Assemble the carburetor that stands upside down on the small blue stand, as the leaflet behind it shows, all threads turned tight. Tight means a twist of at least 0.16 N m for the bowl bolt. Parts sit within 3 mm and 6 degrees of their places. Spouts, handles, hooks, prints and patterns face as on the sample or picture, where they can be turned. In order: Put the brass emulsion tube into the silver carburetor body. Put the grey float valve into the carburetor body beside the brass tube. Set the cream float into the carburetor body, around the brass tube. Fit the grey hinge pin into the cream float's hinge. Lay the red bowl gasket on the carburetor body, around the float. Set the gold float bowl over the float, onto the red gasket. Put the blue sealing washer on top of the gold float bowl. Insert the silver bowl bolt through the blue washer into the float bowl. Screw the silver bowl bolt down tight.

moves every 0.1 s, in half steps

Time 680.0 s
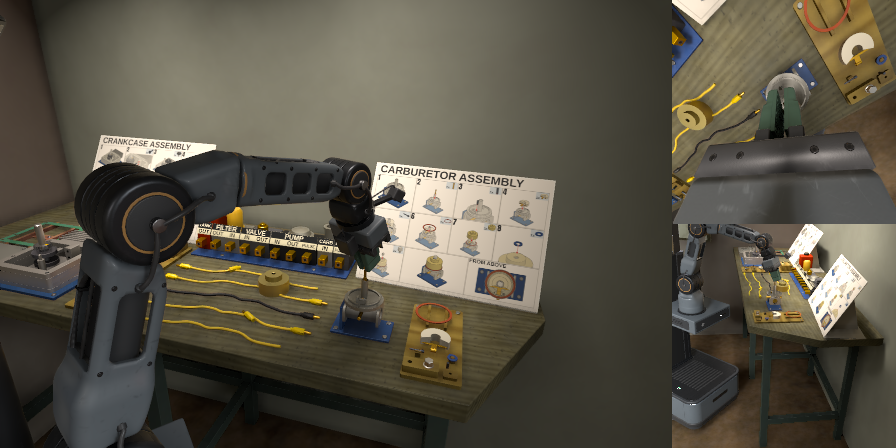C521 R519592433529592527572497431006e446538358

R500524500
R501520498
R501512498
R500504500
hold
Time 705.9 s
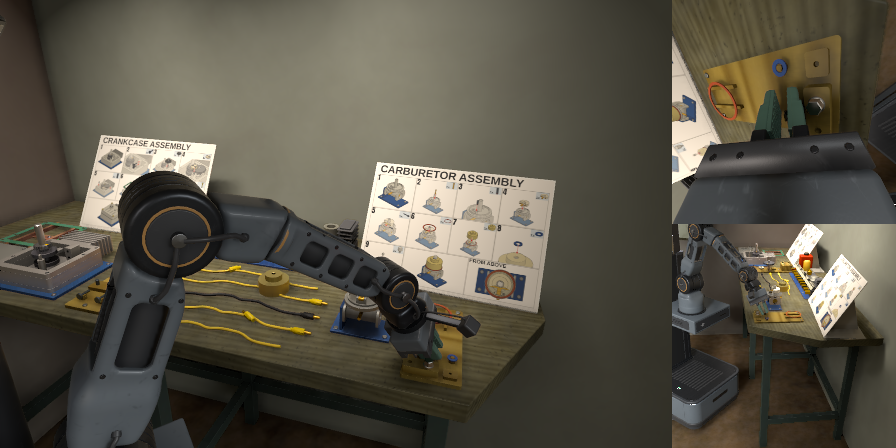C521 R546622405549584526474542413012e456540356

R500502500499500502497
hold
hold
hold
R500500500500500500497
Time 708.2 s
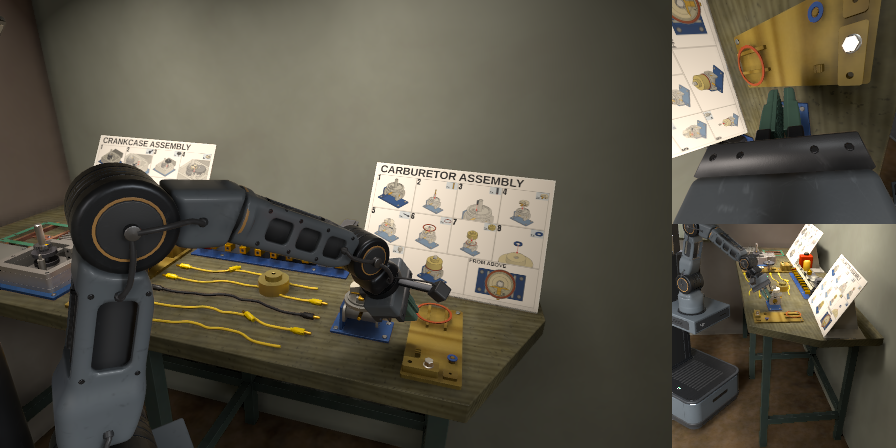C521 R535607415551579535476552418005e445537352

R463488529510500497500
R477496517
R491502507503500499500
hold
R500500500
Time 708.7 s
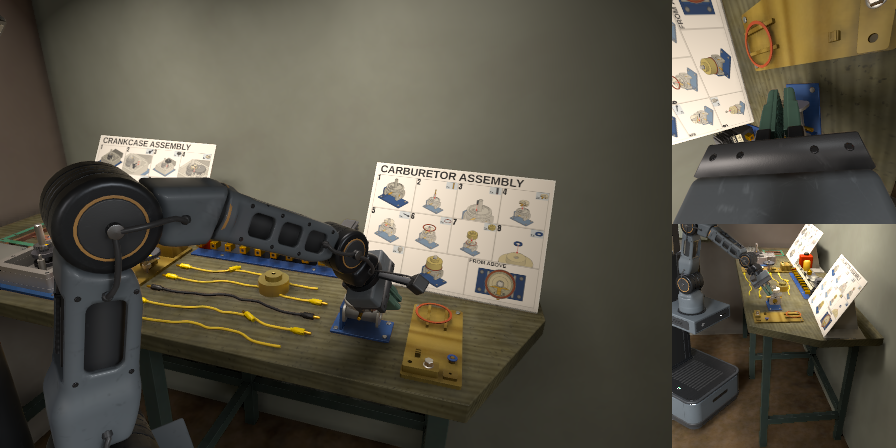C521 R529606419552576539477557421005e441537350

hold
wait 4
R497500501500502500500
R497500501499504497500
R497498501500506496500
R498498499499506497500
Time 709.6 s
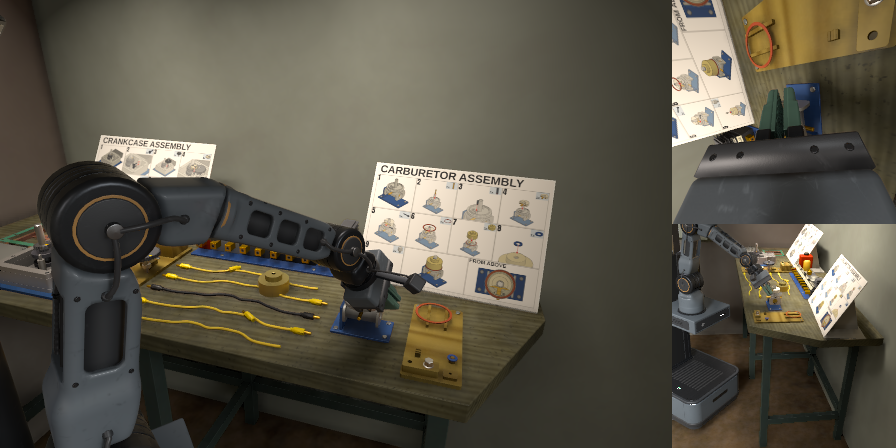C521 R529606420555575537476557421005e441536350

R496500499499504497500
R497500501499504497500
R497500501499504497500
R496500500499504497500
R491500501
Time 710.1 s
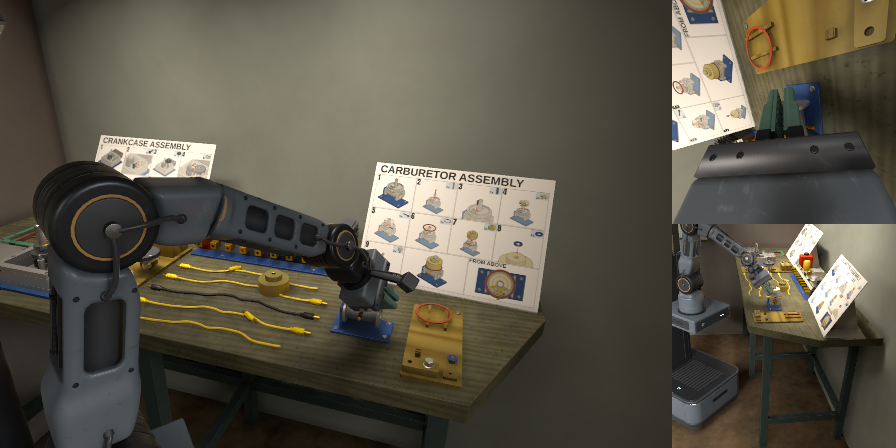C521 R528605420558574534474556422005e440536350

R486500503
R485500505
R478500507
R471500508
R469500510
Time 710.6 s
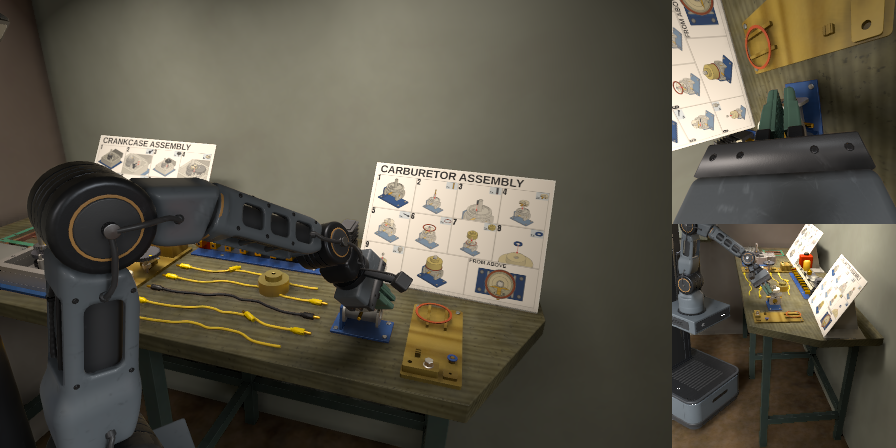C521 R526606420560573532473556422006e439536349

R468498512
hold
R497504501
R500504500
hold
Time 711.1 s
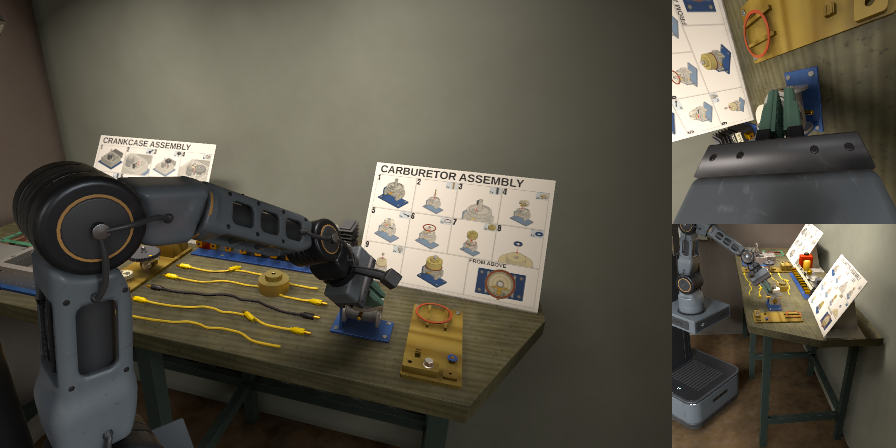C521 R522605421558574534474557422005e437536348

hold
R500504500500500500510
R500504500500500500504
hold
hold
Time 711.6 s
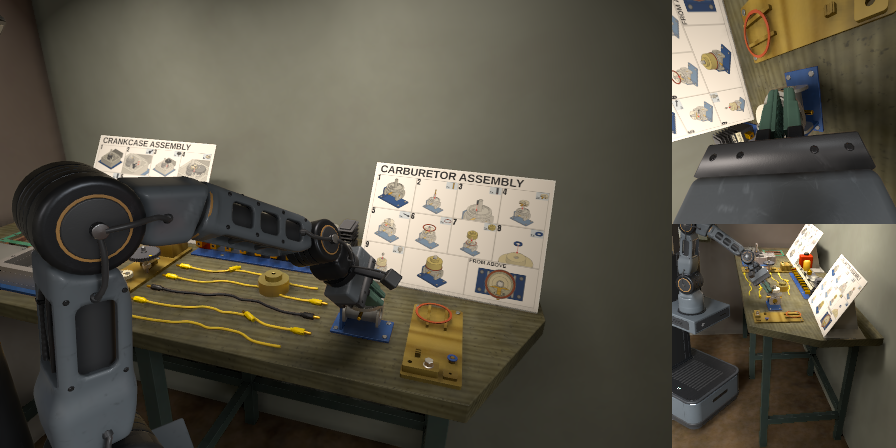C521 R522605421558574534474557422005e437536348

hold
hold
hold
R493492495
R488482493498500499500
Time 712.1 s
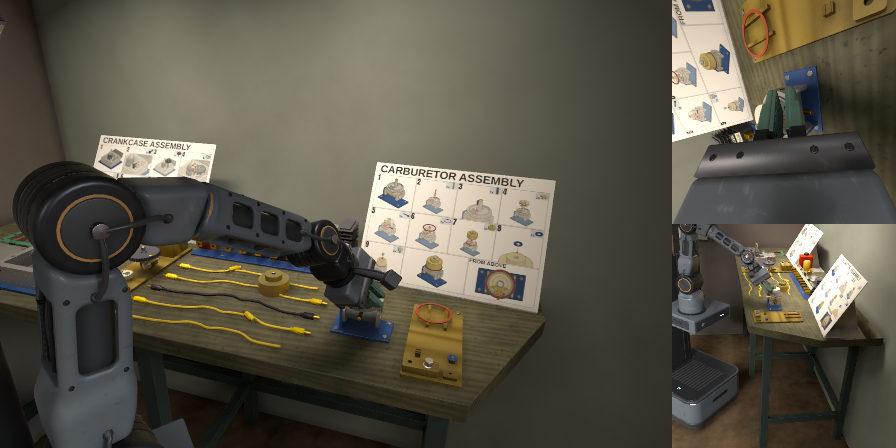C521 R521605421558574534474557422008e437536348

R486472493496494499500
R493468497492488499500
R512468507488480498500
R532476518485472499540
R542488524484470498540
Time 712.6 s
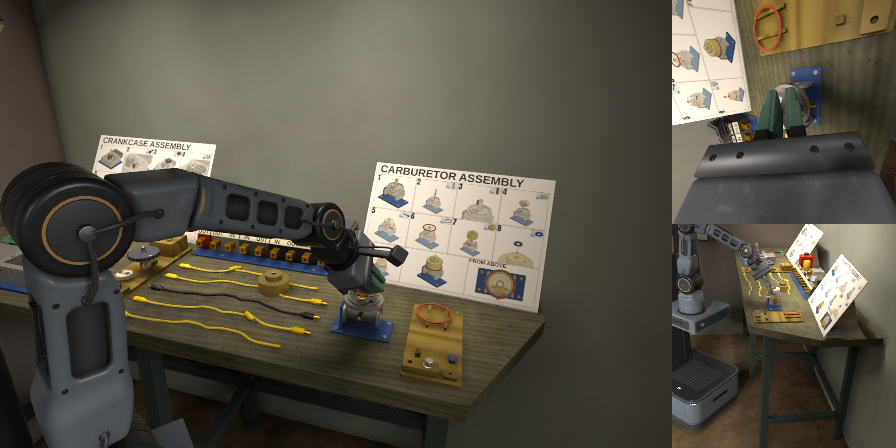C521 R522597422554576536486550414008e437536347

R546494526482468497540
R548498526482468497540
R548500526482468496540
R547504528482466496540
R545508528482466496540
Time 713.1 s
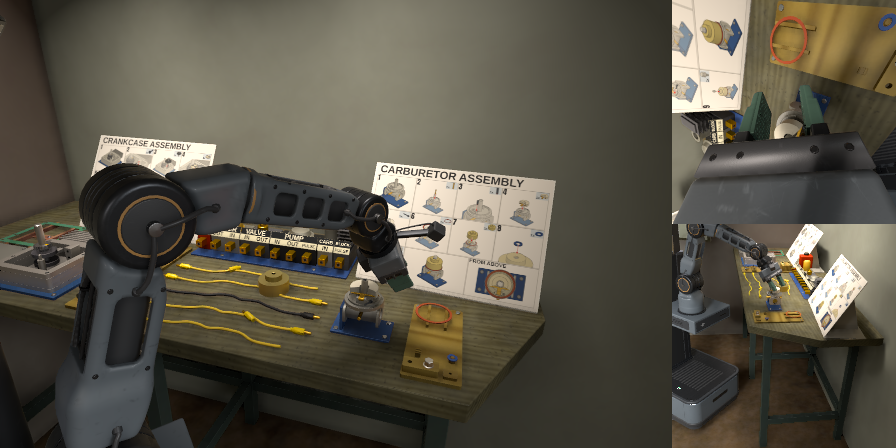C521 R535597429544581538515534407043e449539357

R546512526482468496540
R547514524482468496536
R544518525482468497500
R542522524482468497500
R543526522484468496500
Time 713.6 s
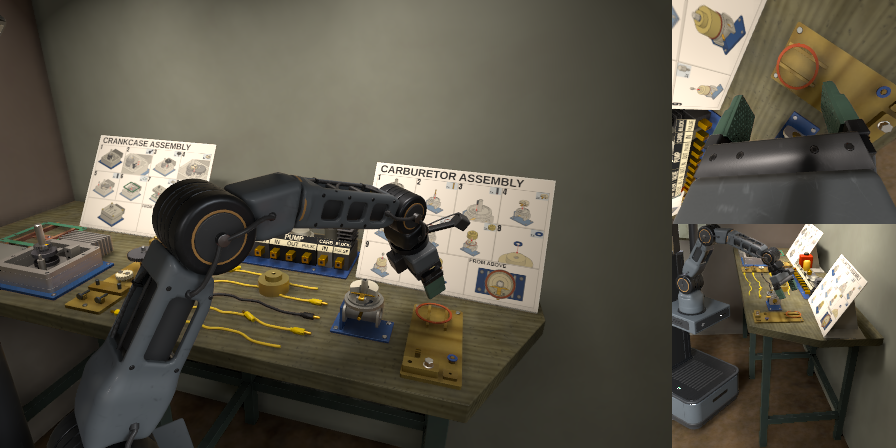C521 R547601436535587535544518412088e463546367

R539532521484468496500
R533536519482468496500
R529540515482470496500
R522542510484472496500
R512538507488476498500
